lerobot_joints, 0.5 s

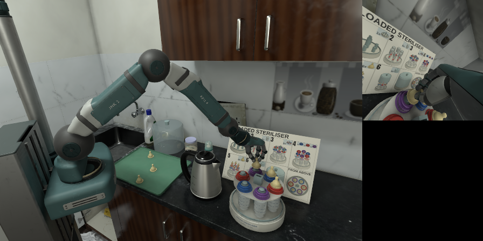R joints 7 47 94 -7 0, 728 -62 233, 16 -2 -99, 98 -11 16, 4, tips 16 38 124, 24 55 126, 6 58 125. Torso joints 805. Base. Camera 164 -662 752, 33 86 -38, 92 -38 -7
{"j1.pos": 6.6, "j2.pos": 47.1, "j3.pos": 93.9, "j4.pos": -7.0, "j5.pos": 0.0, "grip.pos": 4, "thumb_x.pos": 15.7, "thumb_y.pos": 37.6, "thumb_z.pos": 124.2, "index_x.pos": 24.1, "index_y.pos": 54.8, "index_z.pos": 125.5, "middle_x.pos": 6.0, "middle_y.pos": 57.8, "middle_z.pos": 125.0, "t1.pos": 804.9, "forward.pos": 0.0, "left.pos": 0.0, "turn_left.pos": 0.0}

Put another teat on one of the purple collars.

{"j1.pos": 6.4, "j2.pos": 49.2, "j3.pos": 93.4, "j4.pos": -8.7, "j5.pos": 0.1, "grip.pos": 0, "thumb_x.pos": 16.2, "thumb_y.pos": 39.7, "thumb_z.pos": 123.6, "index_x.pos": 23.8, "index_y.pos": 53.7, "index_z.pos": 125.1, "middle_x.pos": 5.9, "middle_y.pos": 56.9, "middle_z.pos": 124.6, "t1.pos": 804.9, "forward.pos": 0.0, "left.pos": 0.0, "turn_left.pos": 0.0}
